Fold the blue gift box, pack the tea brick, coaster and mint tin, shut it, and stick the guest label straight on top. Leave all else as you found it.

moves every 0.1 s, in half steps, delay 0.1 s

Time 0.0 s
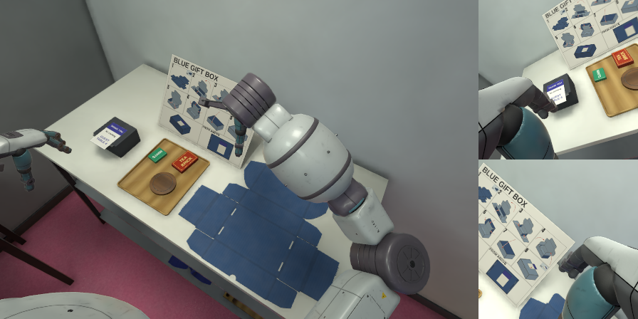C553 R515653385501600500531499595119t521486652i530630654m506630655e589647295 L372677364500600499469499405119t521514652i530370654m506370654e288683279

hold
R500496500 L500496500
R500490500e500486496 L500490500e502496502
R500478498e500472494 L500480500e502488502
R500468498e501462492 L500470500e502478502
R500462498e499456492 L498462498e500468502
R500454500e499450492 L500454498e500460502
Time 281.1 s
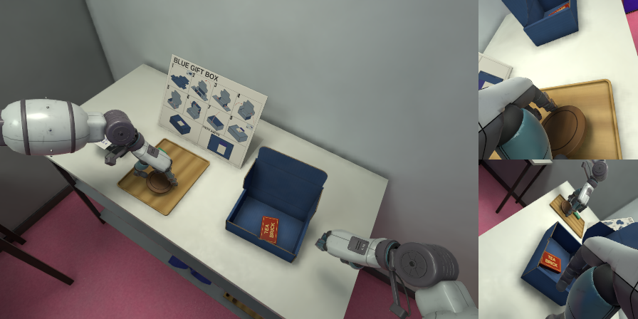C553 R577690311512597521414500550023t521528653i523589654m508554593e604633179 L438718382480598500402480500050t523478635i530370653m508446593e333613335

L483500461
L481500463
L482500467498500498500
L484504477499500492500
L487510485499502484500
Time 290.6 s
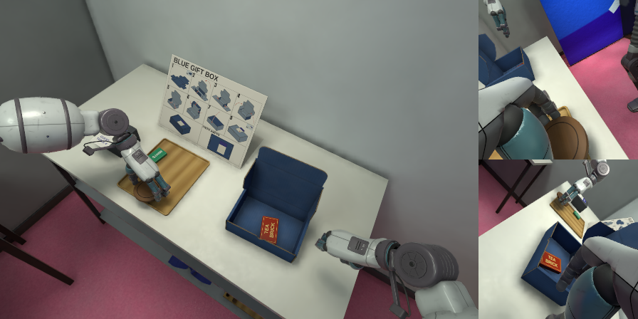C553 R577690311512597521414500550023t521528653i523589654m508554593e604633179 L435713368496599490413502550088t521498653i530390655m506389654e332615333

L506416498
L521408491
L541436481500500500500
L568466473e525498520
L590484468500498500500e540506529
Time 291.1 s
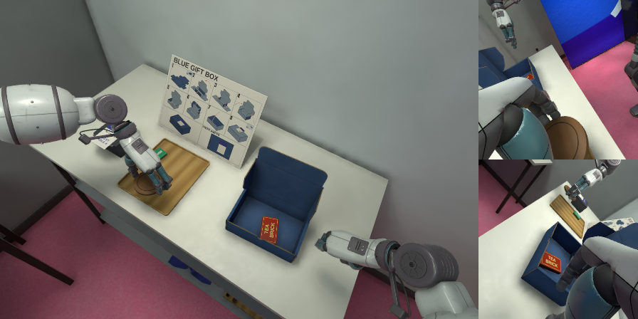C553 R577690311512597521414500550023t521528653i523589654m508554593e604633179 L441696366496599491413501550088t521498653i530390655m506389654e330610333

L601496463e550516532
L603498459500498498500t502483501e554522532
L601496459500498498500e556520530
L599498459e560520530
L601496461500498498500e564518531
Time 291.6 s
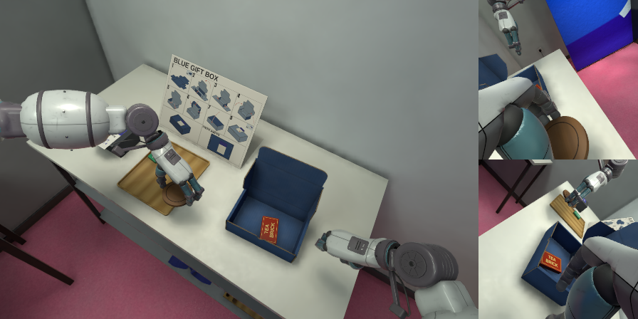C553 R577690311512597521414500550023t521528653i523589654m508554593e604633179 L467695355496599490413501549088t522498654i530390655m506390654e343614341

L601500459500498498500e568520531
L599500457502496498500e566518527
L599498455504492498500e564514525
L596498451504488498500e565512521
L594500447504486496500e565512519
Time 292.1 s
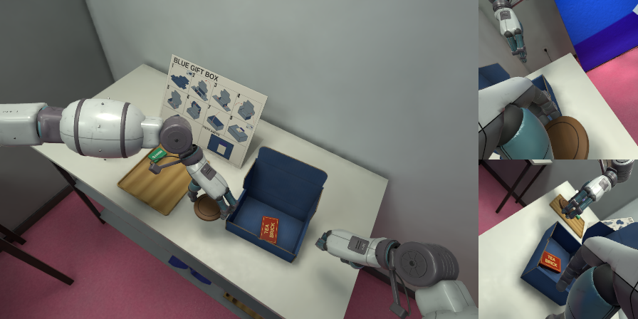C553 R577690312512597521414500550023t521528653i523589654m508554593e604633179 L493694344497600492410500545088t522498654i530390655m506390654e361619348

L594498447504484496500t500483500i499510500m501506500e565512519
L596500449504484496500e571512517
L597504465504484496500
L599500483506482496500
L598506505506482496500
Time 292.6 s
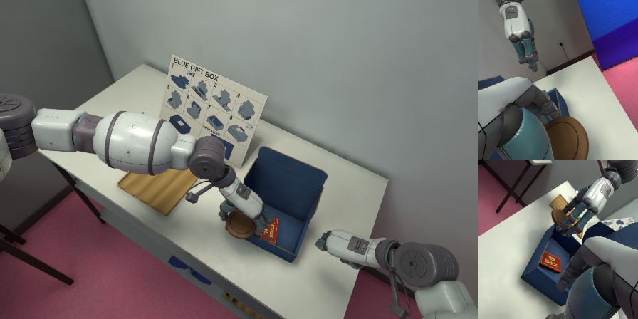C553 R577690312512597522414500550023t521528653i523589654m508554593e604633179 L518695332499600495405501532088t522498653i530389654m506389654e380622353

L597512523506482496500
L582530536506484498500
L562546536504488498500e558520498
L532538524
hold
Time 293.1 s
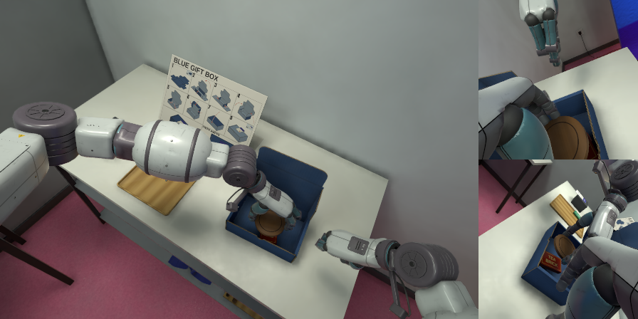C553 R577690311512597521414500550023t521528653i523589654m508554593e604633179 L539702338500600499402500519088t522497653i530389654m506389654e401627354

hold
hold
hold
hold
L505526512
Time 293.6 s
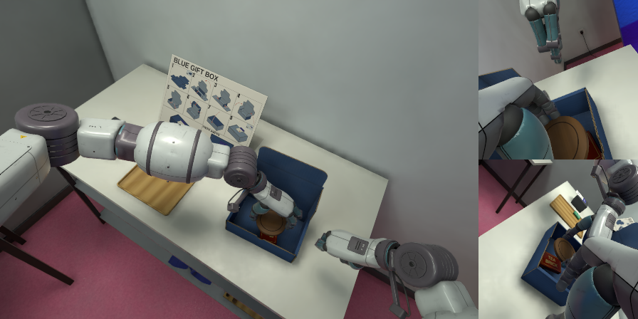C553 R577690311512597521414500550023t521528653i523589654m508554593e604633179 L539702339501600499402501519088t522498653i530389654m506389654e402627354

L509552521t499483501
L507566517
L504556506
L500534502
hold
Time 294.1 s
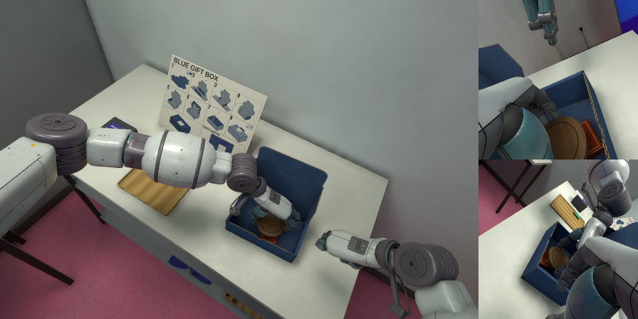C553 R577690312512597521414500550023t521528653i523589654m508554593e604633179 L540715342501600499402501519088t521498654i530390654m506389654e404633352

hold
hold
hold
L500506500
L500510500
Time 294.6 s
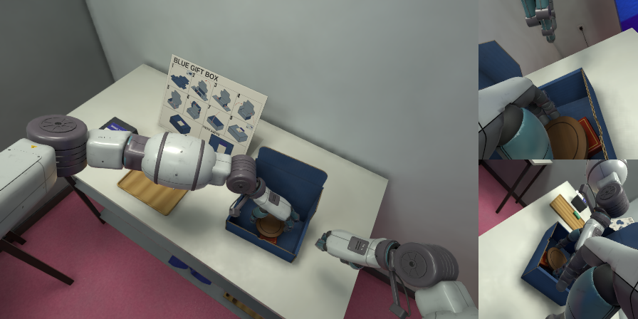C553 R577690311512597521414500550023t521528653i523589654m508554593e604633179 L540715342501600499402501519088t521498654i530390654m506389654e404634351

L500512500
L500510500
L500510500
L500512500
L500500500
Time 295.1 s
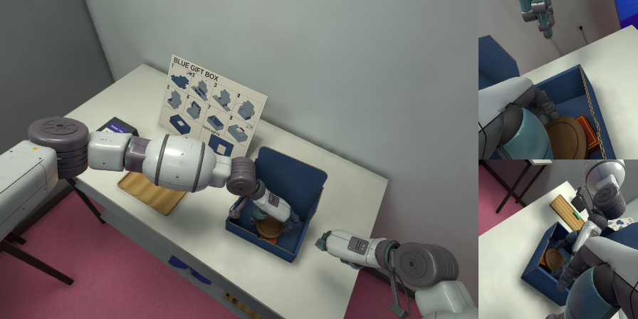C553 R577690311512597522414500550023t521528653i523589654m508554593e604633179 L540718342501600500402501519088t521498654i530390654m506389654e405635351

hold
hold
Lt502483500m500506500
hold
hold
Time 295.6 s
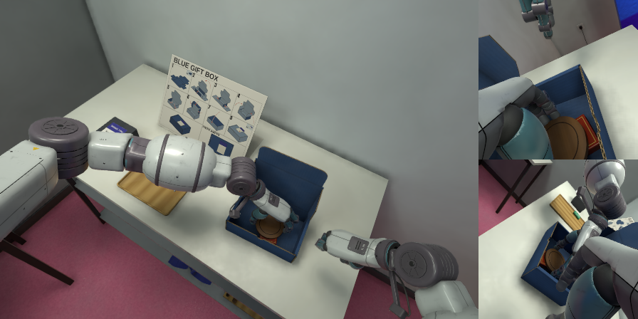C553 R577690311512597521414500550023t521528653i523589654m508554593e604633179 L540717342501600500402501519088t521498654i530390654m506389654e405635351

Lt501488501i500507501m500504500
Lt500497500i500502500m500501500
Lt499500500i500499500m500499500
Lt500501500
Li500499500m500499500
Lt500501500i500499500m500499500
Lt500503500i500497500m500496500
Lt500505500i500493500m500494500
Lt500504500i500494500
Lt500501500i500497500
Lt500499500
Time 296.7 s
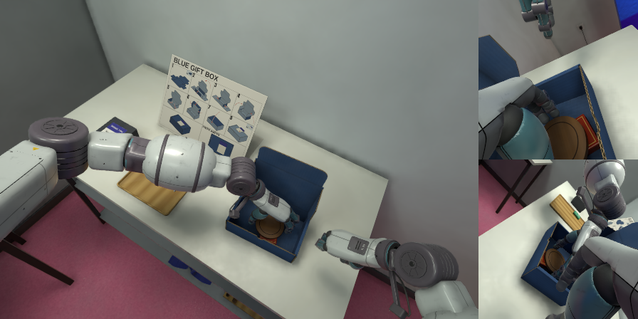C553 R577690311512597521414500550023t521528653i523589654m508554593e604633179 L540718342501600499402501519102t522504653i530382655m506383654e405635351

Lt500498500
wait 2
L500494500i500501500
L500466500t500496500i500504500m500504500
L498434500t500493500i500507500m500507500
L496412496502498500500t500490500i500510500m500510500
L487412487t500499500i500501500m500501500e479456515
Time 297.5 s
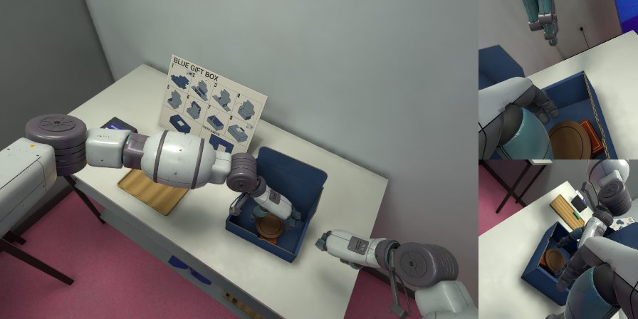C553 R577690312512597522414500550023t521528653i523589654m508554593e604633179 L540711342501600500402501519093t522499653i530385655m506385654e403633352

L466428477500496500500t500490501i500507501m500503500e459462511
L440450476498492500500t500499500i500502500e435472505
L416474474498488500500t500496500i500504500m500505500
L403486477500486500500t500499499i500502499m500504500
L400494493500484500500t500489500i500507500m500505500
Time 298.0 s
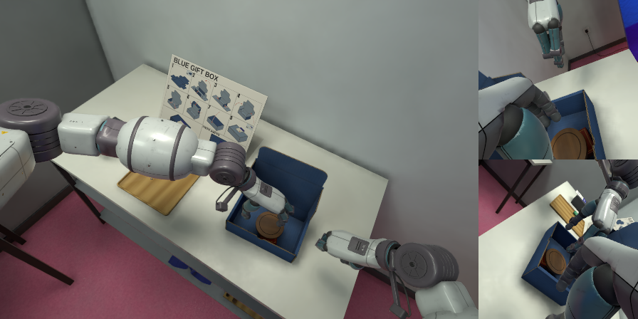C553 R577690311512597521414500550023t521528653i523589654m508554593e604633179 L529695337501600500401501513079t522492654i530393655m506391654e390625354

L403496511498480500500t499501500i500501500m500501500
L403500533498478502500t500497500i500502500m500502500e403480477
L406500547500476502500t500504500i500497500m500499500e406476475
L408500556500476500500e410476472
L408504554498476500500t500502500e414480470
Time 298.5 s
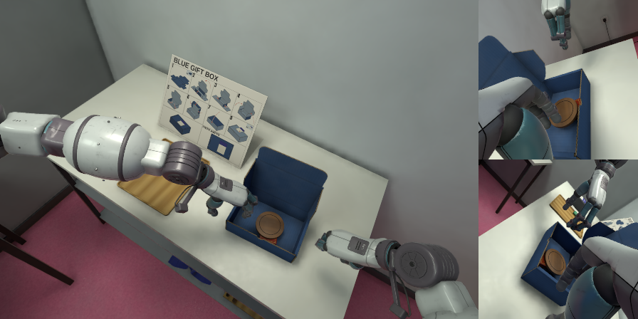C553 R577690311512597522414500550023t521528653i523589654m508554593e604633179 L504693342502600501400502494071t522487653i530396655m506395654e364621349

L412500560500476500500e422480468
L419500566500476502500e432478471
L424500575500474502500e442474474
L428504579500474500500
L430502581500474500500
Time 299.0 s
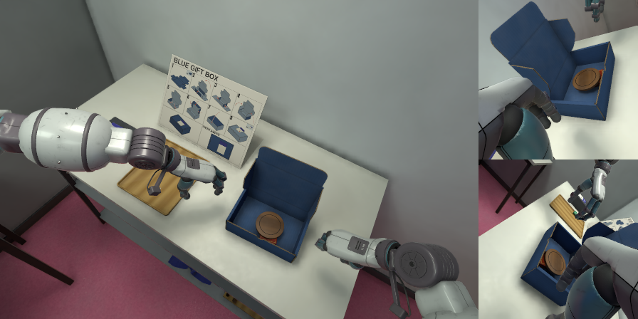C553 R577690311512597522414500550023t521528653i523589654m508554593e604633179 L482694358501600500404501472074t522489653i530395655m506394654e344615341

L430502581500474500500
L430500581502474500500
L428502581502474500500
L430502579500474500500
L430502581500474500500e477482486
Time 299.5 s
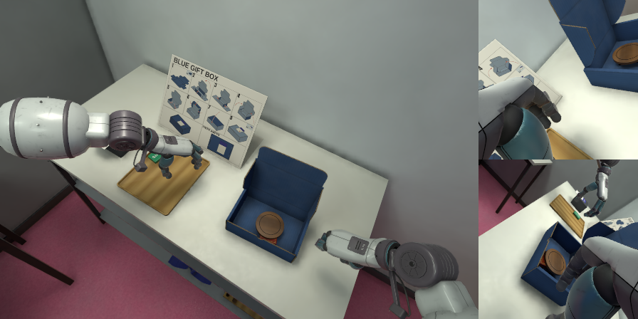C553 R577690311512597522414500550023t521528653i523589654m508554593e604633179 L464694380502600501413502451074t522489653i530395655m506394654e333611335

L430502581500474500500
L430500581502474500500
L430500579502474500500
L430502579502474500500
L437512570500478500500
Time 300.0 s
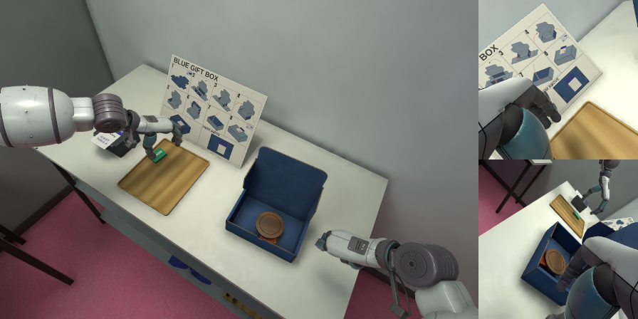C553 R577690311512597522414500550023t521528653i523589654m508554593e604633179 L446695401502600501427502432074t522489653i530395655m506394654e328608331

L448524558500482502500
L467542540502488502500
L484558521502492500500
L496572506e517522509
L500570502e517520509
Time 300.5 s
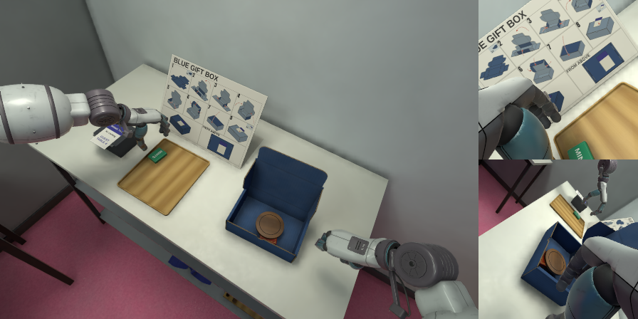C553 R577690311512597521414500550023t521528653i523589654m508554593e604633179 L435705414502600501438501421075t522489653i530395655m506394654e329612332

L500544500
L500518498
hold
hold
hold
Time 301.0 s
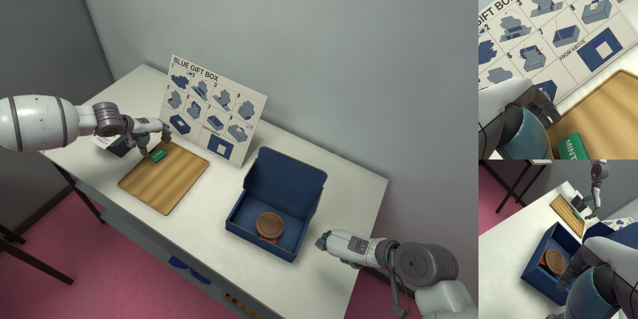C553 R577690312512597522414500550023t521528653i523589654m508554593e604633179 L435712415502600501438502421075t522489653i530395655m506394654e331613332

hold
L501510490t500499500i500501500
L499520480500498500500t500493500i500504500m500502500
L499530482t500499500i500501500m500501500
L499528492t500495500i500503500m500502500
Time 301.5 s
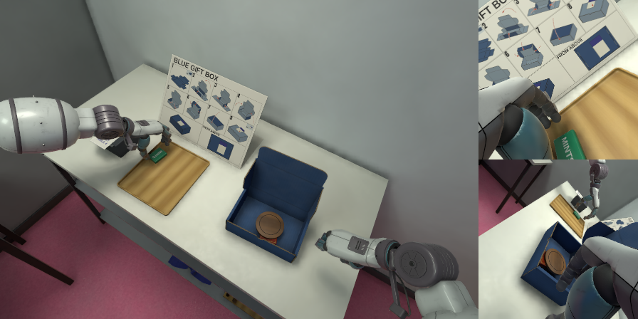C553 R577690311512597521414500550023t521528653i523589654m508554593e604633179 L435715412501600501439502421073t522488653i530396655m506394654e330614332

L500520496t500502500i500499500
L500508500
Li500499500
hold
hold
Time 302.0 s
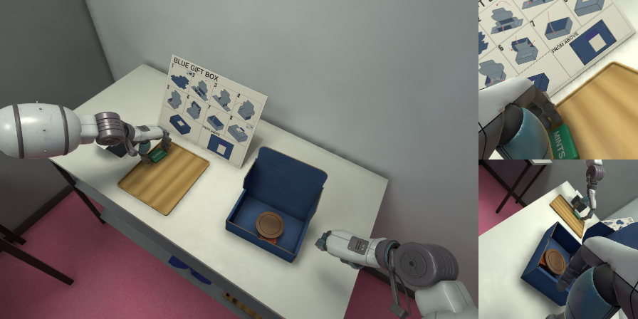C553 R577690311512597521414500550023t521528653i523589654m508554593e604633179 L434719411502600501439502421070t521487653i530396655m506396654e331616332

hold
L500504500
L500508500
L500510500
L500512500
L500512500
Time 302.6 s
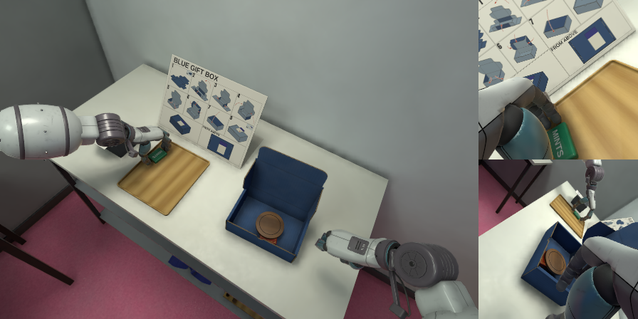C553 R577690311512597521414500550023t521528653i523589654m508554593e604633179 L434720411502600501439502421070t521487653i530396655m506396654e331616332

L500512500
L500500500
hold
hold
hold
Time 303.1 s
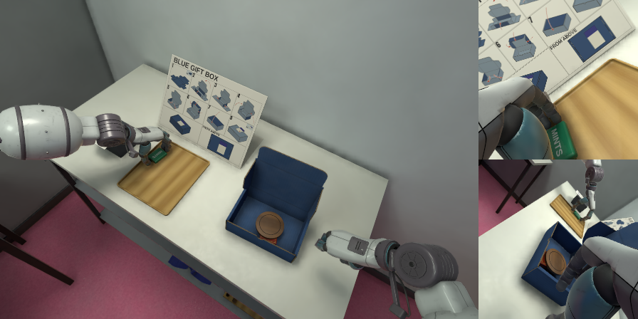C553 R577690311512597521414500550023t521528653i523589654m508554593e604633179 L434721411501600501439502421071t522488653i530396655m506396654e331617332

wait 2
Lt500498500i500502500m500502500
Lt500495500i500505500m500505500
Lm500505500
Li500505500m500505500
Lt500496500i500505500m500505500
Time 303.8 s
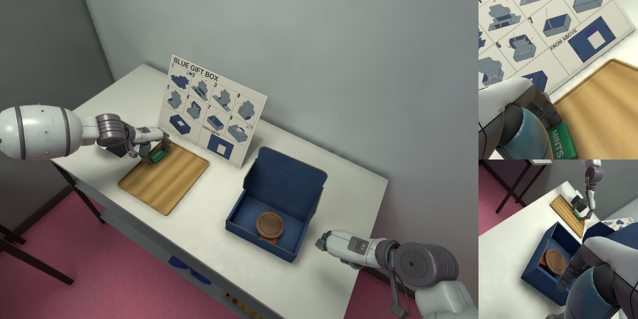C553 R577690311512597521414500550023t521528653i523589654m508554593e604633179 L434721411501600501439502421063t522484654i530401655m506401655e331617332

L500500500t500496500i500505500m500505500
Lt500501500i500505500m500505500
Lt500497500i500501500m500501500
Lt500492499i500503499m500501499
Lt501486498i500505499m500501499
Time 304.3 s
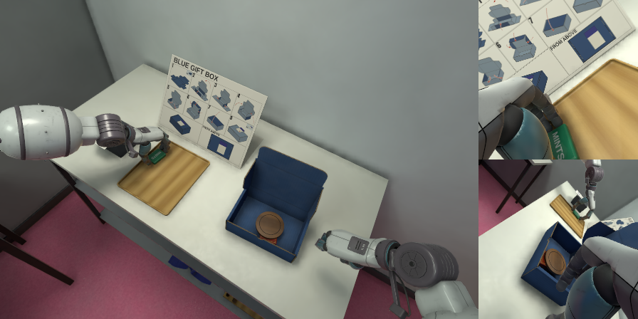C553 R577690311512597521414500550023t521528653i523589654m508554593e604633179 L434720411501600501439502421059t522485654i530405655m506405655e331617332

Li500506499m500503499
Lt500488499i500509499m500506499
hold
hold
Li500508499m500505499
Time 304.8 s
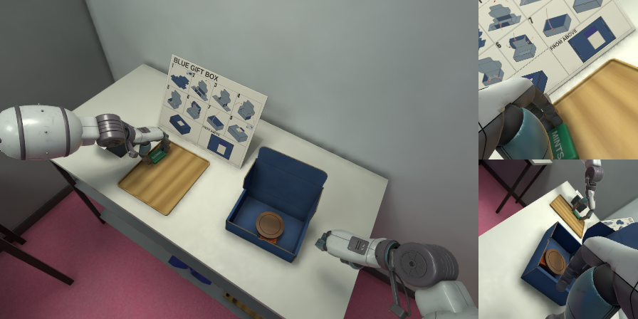C553 R577690311512597521414500550023t521528653i523589654m508554593e604633179 L434721411502600501439502421057t521482653i530405654m506405654e331617332

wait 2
L500492498
L500482498
L500464500
L500446500
L500422498
